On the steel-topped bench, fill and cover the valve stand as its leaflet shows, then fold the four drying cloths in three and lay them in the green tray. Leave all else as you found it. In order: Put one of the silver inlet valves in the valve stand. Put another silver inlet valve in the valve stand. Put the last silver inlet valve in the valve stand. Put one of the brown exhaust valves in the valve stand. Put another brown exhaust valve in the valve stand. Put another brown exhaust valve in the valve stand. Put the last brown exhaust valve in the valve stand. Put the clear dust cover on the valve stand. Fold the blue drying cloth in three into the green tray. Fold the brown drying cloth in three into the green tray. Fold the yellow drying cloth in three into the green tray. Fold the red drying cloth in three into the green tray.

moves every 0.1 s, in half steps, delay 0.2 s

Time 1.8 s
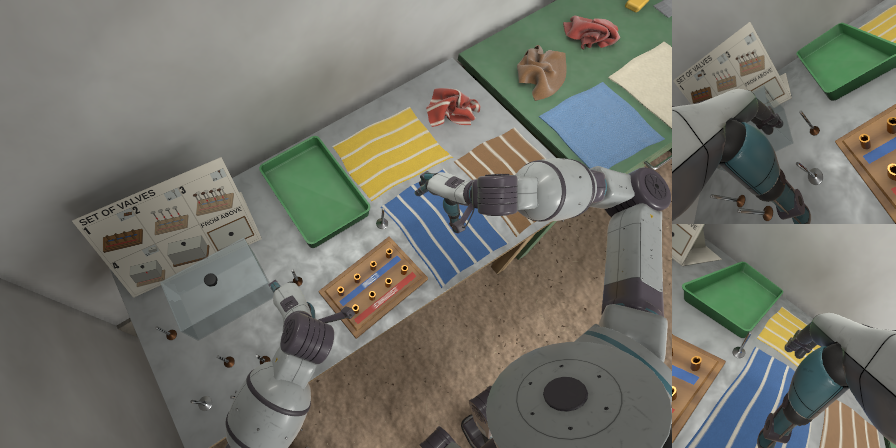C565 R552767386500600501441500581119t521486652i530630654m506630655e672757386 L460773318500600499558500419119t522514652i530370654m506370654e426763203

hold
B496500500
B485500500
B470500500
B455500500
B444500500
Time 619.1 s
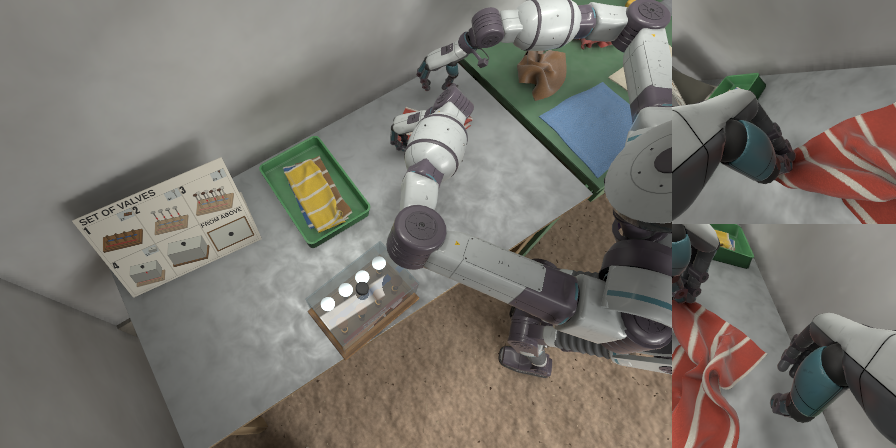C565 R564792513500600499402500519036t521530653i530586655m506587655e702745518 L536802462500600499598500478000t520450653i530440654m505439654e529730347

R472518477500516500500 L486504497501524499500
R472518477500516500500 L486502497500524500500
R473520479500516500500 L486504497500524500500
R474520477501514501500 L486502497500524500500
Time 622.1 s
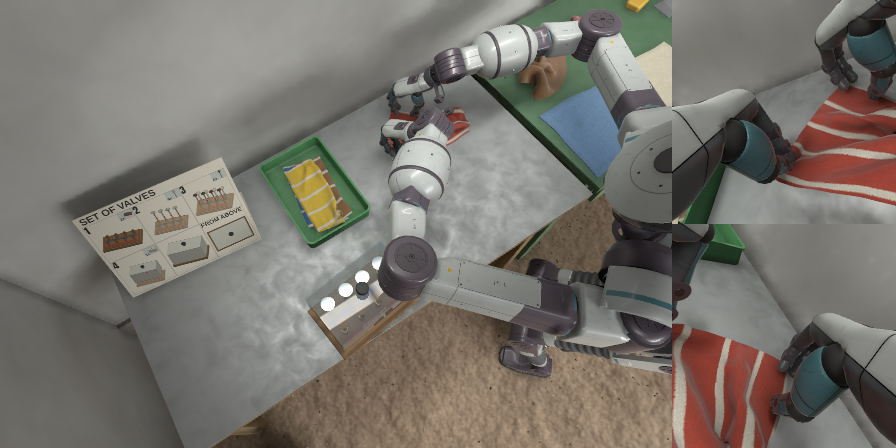C565 R539808502499600500406499535036t521530653i530586655m506587655e677753519 L529803458499600500582500443000t520450653i530440654m505439654e524731331

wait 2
R499500496500498500500
R496500490500496500500
R494500489500496500500
R494500489500496500500
R496502490
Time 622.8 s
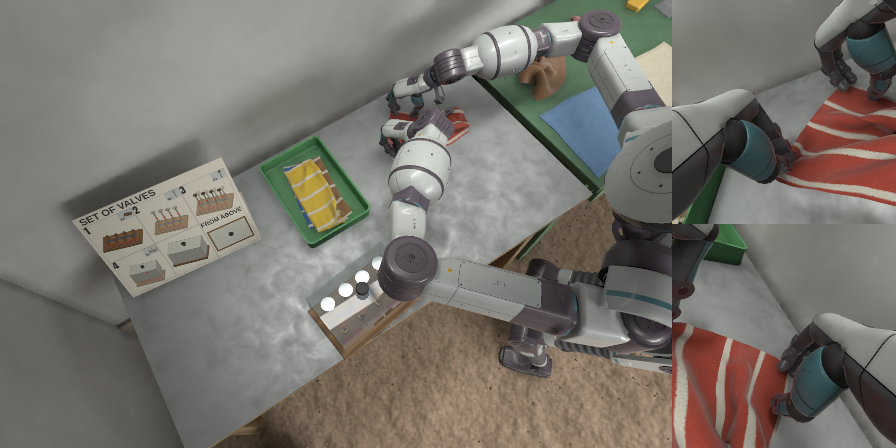C565 R539808501499600500406499533036t521530653i530586655m506587655e676753519 L529803458499600500582500443000t520450653i530440654m505439654e524731331

R496502493500498500500
R499500496500498500500
hold
hold
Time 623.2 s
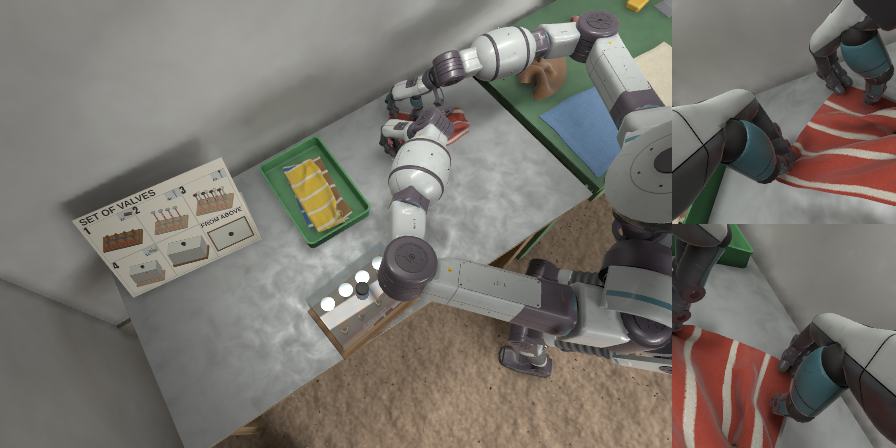C565 R538808499500600501405499532036t521530653i530586655m506587655e675753519 L529803458499600500582500443000t520450653i530440654m505439654e524731331

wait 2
R499504501
R500508500
R500510500
R500508500
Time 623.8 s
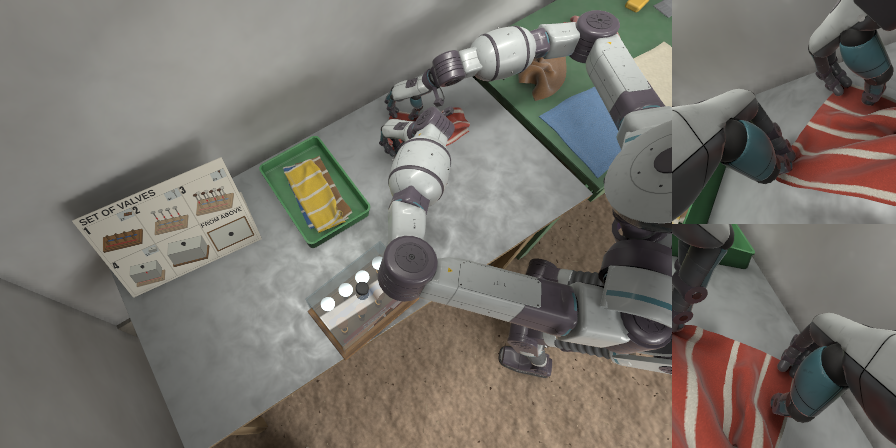C565 R538808499499600500405499531036t521530653i530586655m506587655e675753519 L529803458499600500582500443000t520450653i530440654m505439654e524731331

R500506500
R500510500
hold
Ri500501500
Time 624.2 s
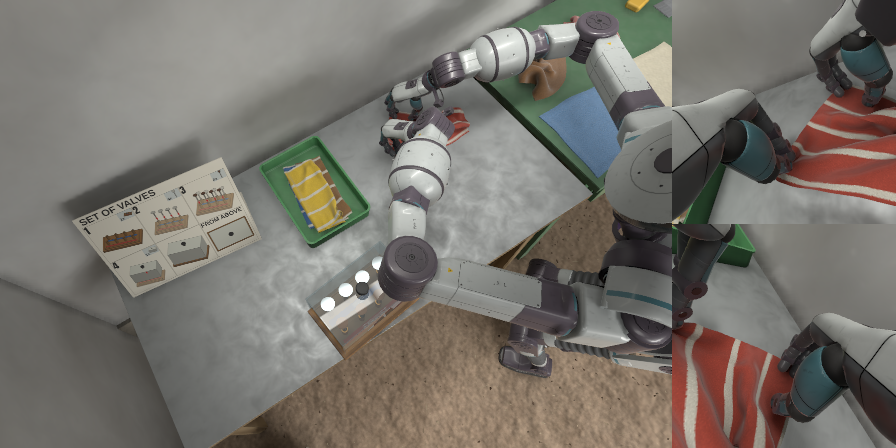C565 R538809499499600501405499531035t521530653i530586655m506586655e675754519 L529803458499600500582500443000t520450653i530440654m505439654e524731331

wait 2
R501508501t501503500i500496500m500496500
Rt501505500m500495500
Ri500495500m500495500
Rt500504500i500495500m500495500
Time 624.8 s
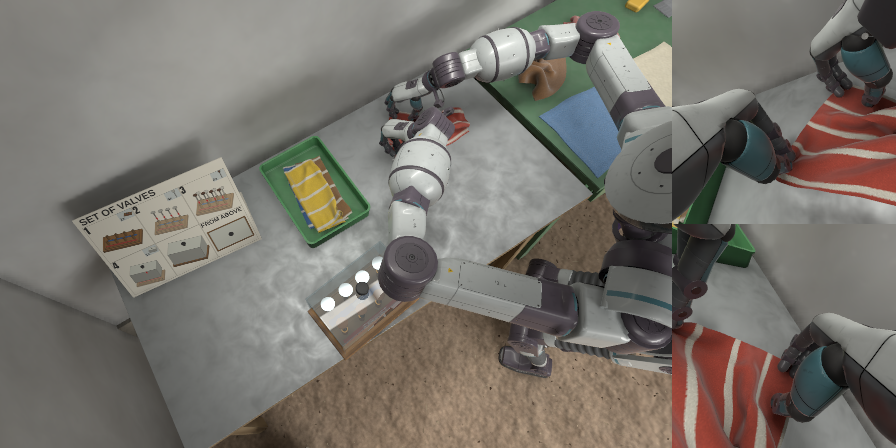C565 R538809499499600501405499531031t521532653i530583655m506583655e675754519 L529803458499600500582500443000t520450653i530440654m505439654e524731331

Rt500503500i500495500m500495500
Rt500503500i500495500m500495500
R500510500t500504500i500496500m500495500
Rt500504500i500496500m500495500
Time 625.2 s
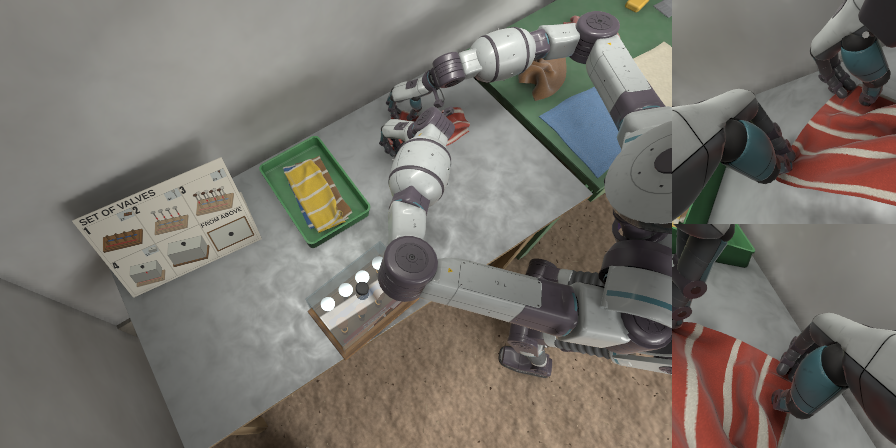C565 R538809499499600501405499531021t522536653i530577654m506577654e675754519 L529803458499600500582500443000t520450653i530440654m505439654e524731331

R500508500t500504500i500496500m500495500
Rt500505500i500496500m500495500
Rt500505500i500496500m500495500
Rt500505500i500496500m500495500
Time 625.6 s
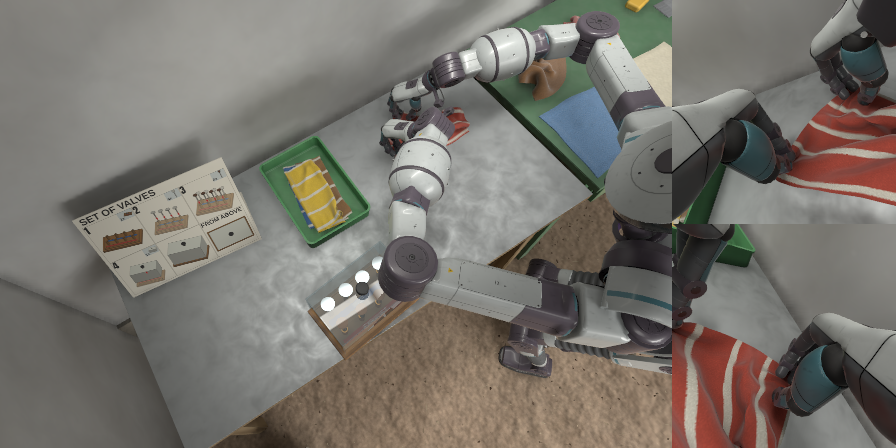C565 R538809499499600500405499531012t522539653i530572654m506571654e675754519 L529803458499600500582500443000t520450653i530440654m505439654e524731331

R500510500t500506500i500496500m500495500
Rt500506500i500496500m500495500
R500508500t500507500i500496500m500495500
Rt500508499i500495500m500495500
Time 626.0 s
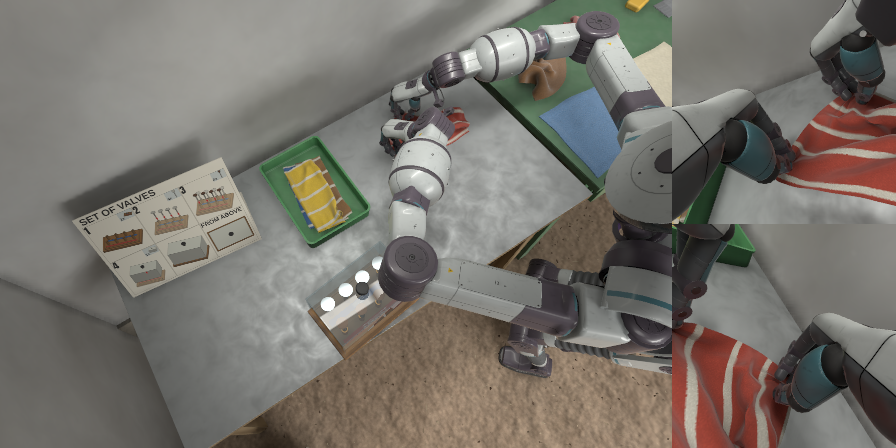C565 R538809499499600500405499531003t521543654i530568654m506566655e675754519 L530803458499600500582500443000t520450653i530440654m505439654e524731331

Rt500508499i500495500
Rt500506499i500494499
Rt501516495i500492496m500495497
Rt503528490i499484493m501491495
